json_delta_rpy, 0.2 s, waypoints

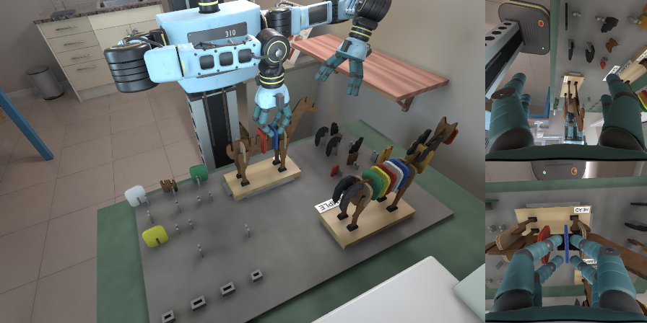R 411 33 1000, 1 2 -100, 3 100 2, 10, tips 19 -13 130, 19 13 131, -19 14 131, -19 -12 131. L 341 304 1035, 6 -42 -91, 99 14 0, 112, tips 19 66 131, 19 -66 131, -19 -66 131, -19 66 131. Base. Camera 922 -252 1419, -69 25 -68, 40 91 -7

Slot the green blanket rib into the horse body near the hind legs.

{"right": {"position": {"x": 0.0, "y": 0.1, "z": -0.2}, "grip": 0.12, "thumb": {"thumb_x": 0.0, "thumb_y": -2.2, "thumb_z": 1.1}, "index": {"index_x": 0.0, "index_y": 0.8, "index_z": -0.1}, "middle": {"middle_x": 0.0, "middle_y": 0.0, "middle_z": -0.2}, "ring": {"ring_x": 0.0, "ring_y": -2.6, "ring_z": -0.1}}, "left": {"position": {"x": 0.0, "y": 0.0, "z": -0.1}}}
